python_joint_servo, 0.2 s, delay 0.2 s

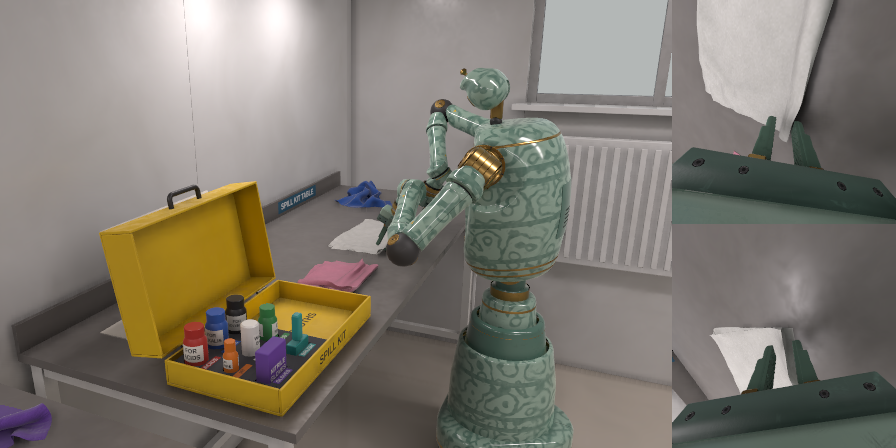R joints 122 25 -139 140 -156 74 18, 391 -148 37, 44 1 -90, -90 1 -44, 25. L joints 44 39 -58 140 81 -138 34, 393 157 34, 43 1 -90, -90 0 -43, 23. Torso joints 288. Base. Camera -252 1864 667, 41 -86 -30, -90 -43 -1
right.servo_j([2.126, 0.437, -2.434, 2.446, -2.723, 1.291, 0.315])
right.gripper.move(0.025)
left.servo_j([0.762, 0.678, -1.014, 2.438, 1.407, -2.407, 0.593])
left.gripper.move(0.023)
torso.move(0.288)
base.move(0.000, 0.000, 0.000)

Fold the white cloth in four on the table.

right.servo_j([2.227, 0.530, -2.315, 2.423, -2.273, 1.201, 0.033])
right.gripper.move(0.029)
left.servo_j([1.025, 0.703, -1.063, 2.427, 1.920, -2.511, 0.830])
left.gripper.move(0.029)
